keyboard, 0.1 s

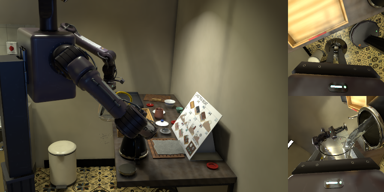R -45 545 1374, -46 -6 89, -33 94 -11, 84. L -190 589 1651, 0 100 0, -34 0 -94, 13. Base. Camera 1640, 2 31 95, 100 -6 0

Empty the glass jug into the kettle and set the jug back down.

R> d2 r1 j1 x10 L> x13
